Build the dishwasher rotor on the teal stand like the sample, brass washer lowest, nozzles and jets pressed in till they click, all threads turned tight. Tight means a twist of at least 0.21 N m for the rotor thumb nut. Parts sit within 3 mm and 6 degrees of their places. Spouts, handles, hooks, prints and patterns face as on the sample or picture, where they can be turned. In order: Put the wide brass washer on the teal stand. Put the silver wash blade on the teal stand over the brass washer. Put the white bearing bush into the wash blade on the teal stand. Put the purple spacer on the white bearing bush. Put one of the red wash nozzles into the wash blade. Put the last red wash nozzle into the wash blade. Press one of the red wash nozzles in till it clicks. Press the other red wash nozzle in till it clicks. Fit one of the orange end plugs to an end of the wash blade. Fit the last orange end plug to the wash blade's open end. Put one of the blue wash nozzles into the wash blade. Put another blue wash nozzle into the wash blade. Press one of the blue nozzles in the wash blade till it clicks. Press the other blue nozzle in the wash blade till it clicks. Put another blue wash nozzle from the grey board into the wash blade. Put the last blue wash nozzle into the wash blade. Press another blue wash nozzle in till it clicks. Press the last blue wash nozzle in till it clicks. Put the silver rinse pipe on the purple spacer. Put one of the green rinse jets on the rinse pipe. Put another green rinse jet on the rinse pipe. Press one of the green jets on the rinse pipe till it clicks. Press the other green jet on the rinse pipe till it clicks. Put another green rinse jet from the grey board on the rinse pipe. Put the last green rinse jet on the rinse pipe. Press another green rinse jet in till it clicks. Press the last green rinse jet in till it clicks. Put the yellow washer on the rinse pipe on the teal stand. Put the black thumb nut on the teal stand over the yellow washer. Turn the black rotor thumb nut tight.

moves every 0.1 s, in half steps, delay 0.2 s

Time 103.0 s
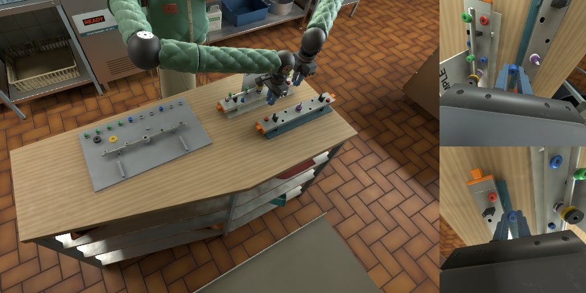C556 R568708447499600501452499588018e444631430 L596697466499600501547501412018e640628584

R557506500 L588546502
R527502500 L570536501
R506498501 L550526501
L524512502
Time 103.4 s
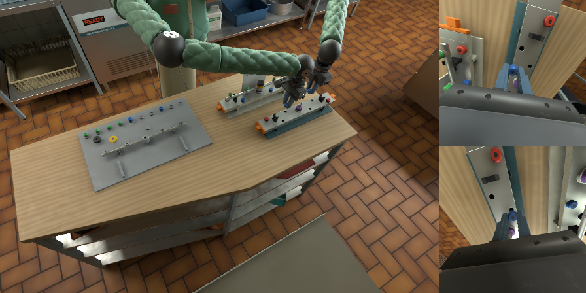C556 R586712447499600500453499588018e461635438 L617709466499600501547501412018e641634589

L507500502
hold
hold
hold
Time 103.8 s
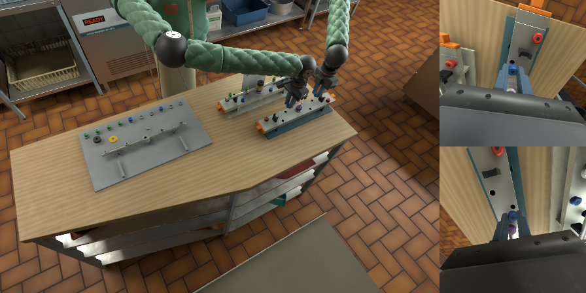C556 R587712447500600500452500588018e462635438 L624713467500600500547501412018e641635591

hold
R496496501 L494496499
R494496499 L492494499
hold
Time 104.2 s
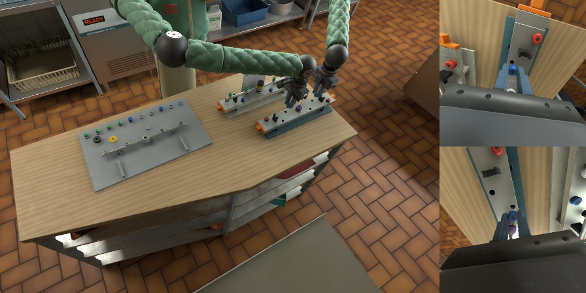C556 R588712447500600500452500588018e462635438 L625713467500600500547501412018e641635591

hold
hold
R497516502 L498514504
R496532505 L498532504e501504487
